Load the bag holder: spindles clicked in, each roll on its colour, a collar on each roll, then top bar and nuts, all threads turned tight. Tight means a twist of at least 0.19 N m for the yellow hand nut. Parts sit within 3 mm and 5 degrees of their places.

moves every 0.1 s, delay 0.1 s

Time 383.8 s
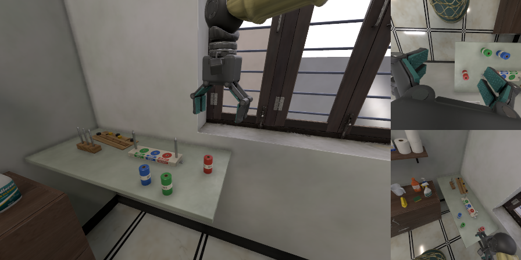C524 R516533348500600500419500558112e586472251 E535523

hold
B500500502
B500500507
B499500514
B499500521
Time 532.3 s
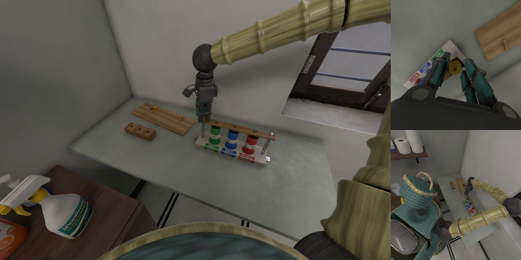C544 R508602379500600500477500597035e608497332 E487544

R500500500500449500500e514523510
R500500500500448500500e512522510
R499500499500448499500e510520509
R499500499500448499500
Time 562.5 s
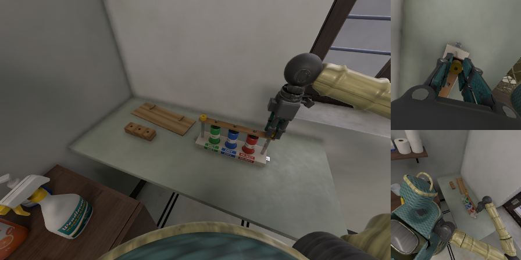C544 R573601353500600500462500407024e673567292 E487544

R499499500501550500500
R499499500501550500500e501503500
R499499500501550500500
R500499500501551500500
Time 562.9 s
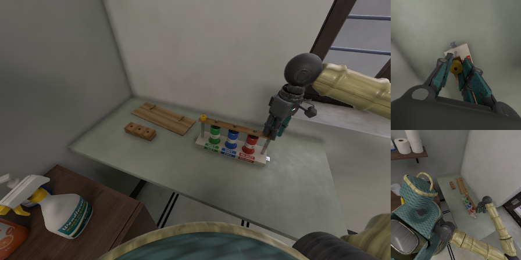C544 R573601353500600499409500458024e673567292 E487544

R500499500501551500500
R500499500501550500500
R500499500501550500500
R500499500501550500500
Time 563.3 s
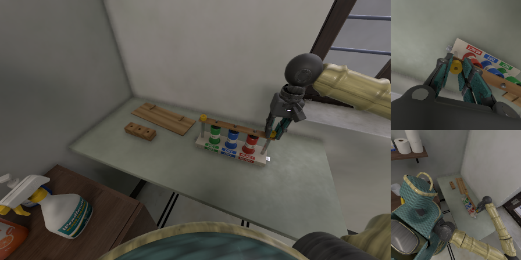C544 R573601353499600500405499532024e673567291 E487544

R500499500501550500500
R500499500501550500500
R500499500500550500500
R500499500500550500500
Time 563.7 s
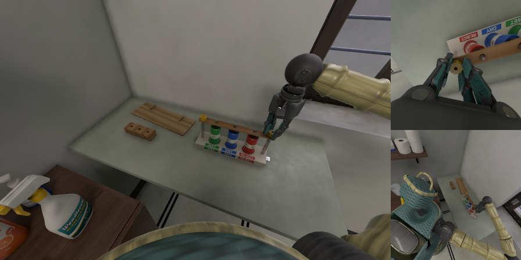C544 R573601353499600500461500592024e673567291 E487544

R500499500501547499500
R500499500500530499500
hold
hold
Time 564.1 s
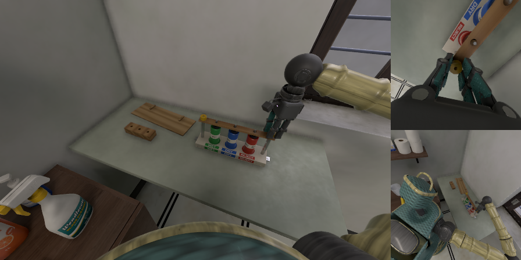C544 R573601353500600500505500600024e673567291 E487544

R500499500500500500500
R500499500500498500511
R500499500500491500500
R500499500500482500500
R500500499500468499500
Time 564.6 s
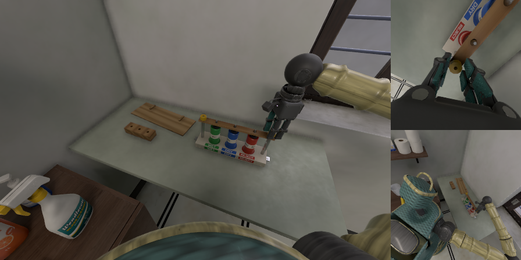C544 R573601353499600500500500600035e673567291 E487544

R499500499500456499500
R499500500500451500500
R499499500500450500500e500504502
R500499500500450500500
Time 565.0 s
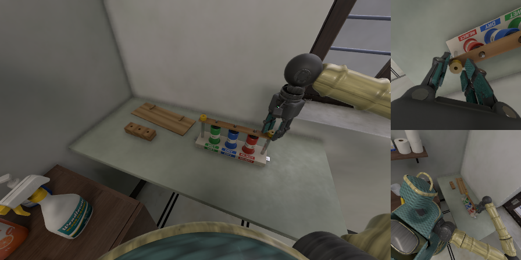C544 R573601353500600500444500583035e673567291 E487544

R499501499500446500500
R499500500500448500500
R499499500500450499500
R499499500500450499500
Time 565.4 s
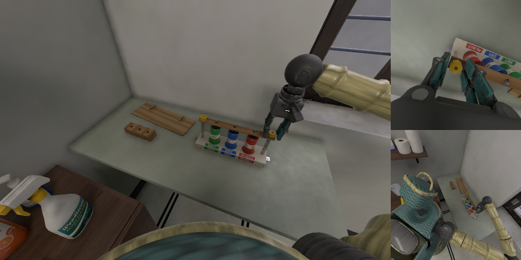C544 R573601353499600500403499523035e673568291 E487544

R499500499500450500500
R500500499500450500500
R500500500500449500500
R499499500500449499500
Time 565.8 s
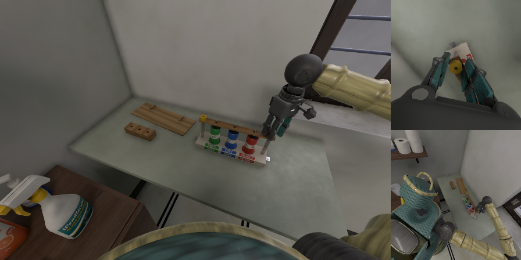C544 R573601353500600500419500442035e673568291 E487544

R499499500500450499500
R499499500500450500500
R500500499500450500500
R500500499500450500500
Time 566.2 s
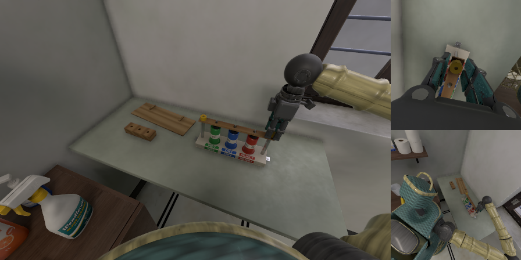C544 R573601353500600500472500404035e673568292 E487544

R499500500500450500500
R499500500500450500500
R499500500500450499500
R499499500500450499500
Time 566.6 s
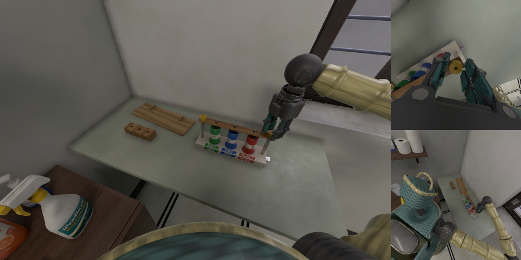C544 R573601353499600500545500411035e673568291 E487544

R499499500500450500500
R500500499500450500500
R500500499500450500500
R499499500500450500500
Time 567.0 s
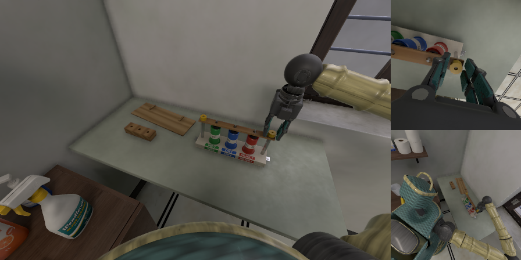C544 R573601353500600500594500466035e673567291 E487544

R499499500500450500500
R499499500500450500500
R500500499500453499500
R500500500500471499500
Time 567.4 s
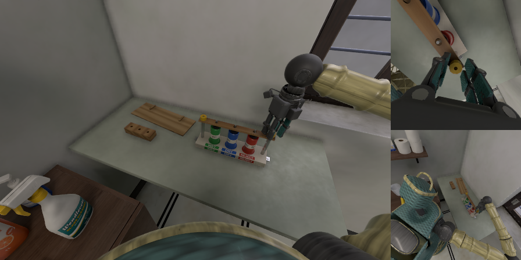C544 R573601353499600500592500539035e673567291 E487544

R499500500500490500500e500504502
hold
hold
hold
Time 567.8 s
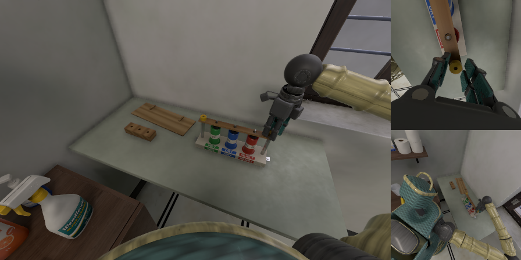C544 R573601353500600500579500562035e673568292 E487544

R499499500500508500485
R499499500500519500500
R500500499500533500500
R500500499500544500500
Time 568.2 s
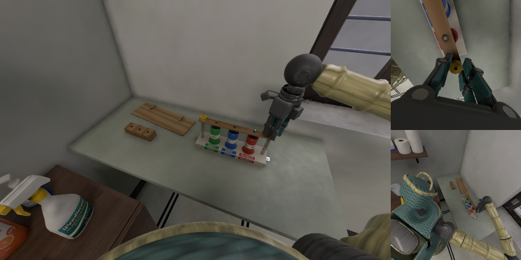C544 R573601353500600500586500551025e673568292 E487544

R500500499500549500500
R500500499500550500500
R499500500500550500500
R499500500500550500500
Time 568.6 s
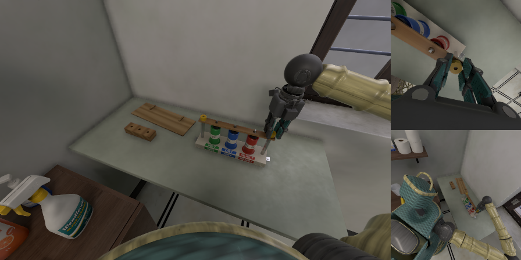C544 R573601353500600500599500483025e673568292 E487544

R499500500501550501500
R499500500501550501500
R499500500501550500500
R499500500501550500500
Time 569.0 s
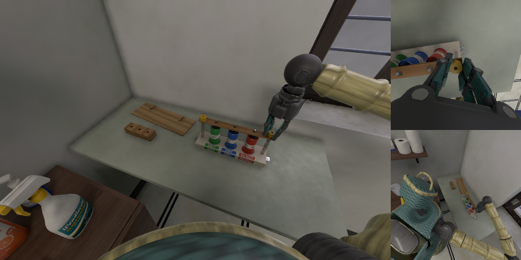C544 R573601353500600500553500415025e673568292 E487544

R499500500501550501500
R499500500501550501500
R499500500501550500500
R499500500501550500500
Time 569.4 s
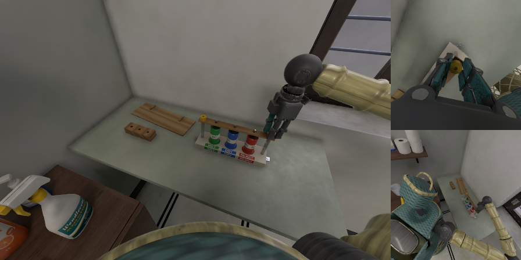C544 R573601353500600500490500401025e673568292 E487544

R499500500501551500500
R499500500501551500500
R499500500501550500500
R499500500501550500500
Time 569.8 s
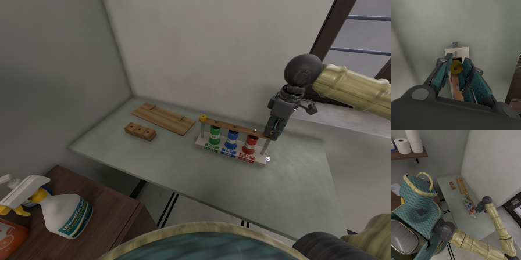C544 R573601353500600500424500435025e673567292 E487544

R500500500501550500500
R500500500501550500500
R500500501500550500500e500502501
R500500501500550500500
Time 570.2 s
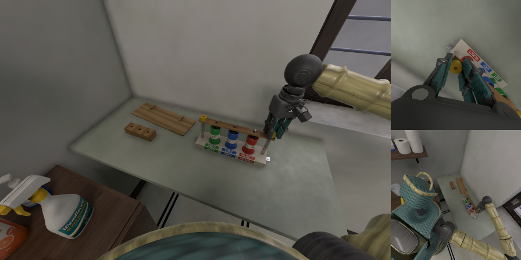C544 R573601353500600500401500513025e673567292 E487544

R500500500501550500500
R500500500501551500500
R500500500500551500500
R500500500500550500500
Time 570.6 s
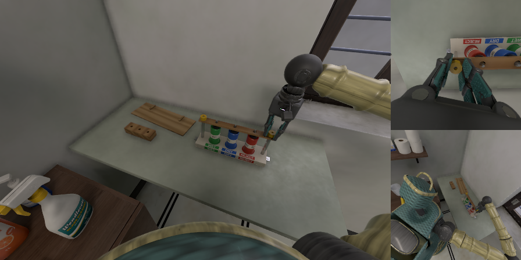C544 R573601353500600500430500571025e673567292 E487544

R500500500501550500500
R500500500501547500500
R500500500501529500500
R500500500501510500500
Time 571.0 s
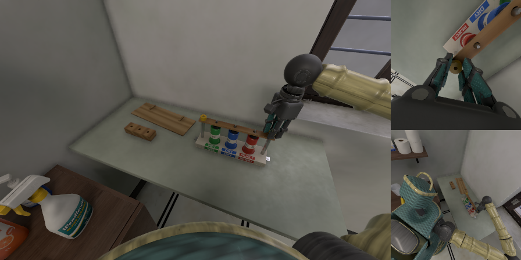C544 R573601353500600500496500600025e673567292 E487544

hold
hold
R500500500501492500510
R500500500501481500500
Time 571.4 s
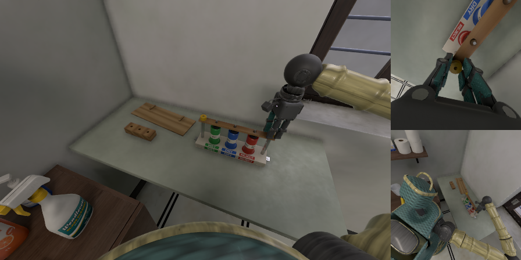C544 R573601353500600500504500600025e673567292 E487544

R500500500501467500500
R500500499500456499500
R499499499500451499500
R499499500500450500500
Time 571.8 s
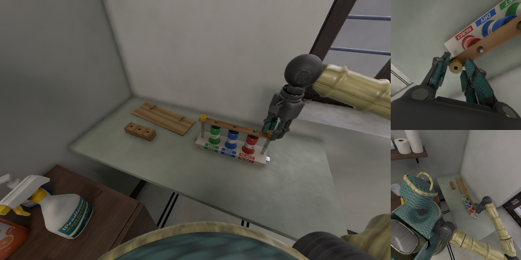C544 R573601353500600500461500592035e673567291 E487544

R499500500500450500500
R500500500500450500500
R499500500500450499500e501502501
R499500499500450499500
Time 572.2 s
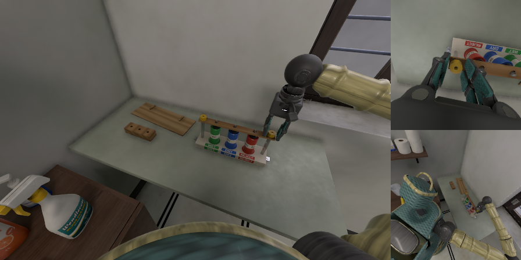C544 R573601353499600500408499540035e673567291 E487544

R499500499500450499500
R500499500500450500500
R499499500500450500500
R499500500500450500500
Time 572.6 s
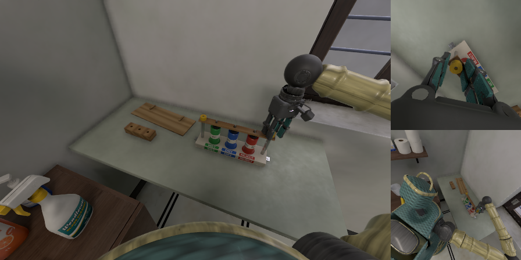C544 R573601353500600500406500467035e673568291 E487544

R499500500500450499500
R500499500500450499500
R500499499500450500500
R499500499500450500500
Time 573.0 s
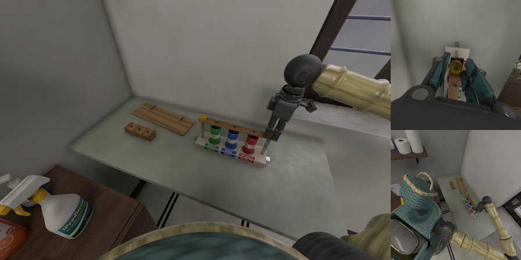C544 R573601353500600500454500411035e673567292 E487544

R499500500500450500500
R499500500500450499500
R499500500500450499500
R500499499500450500500
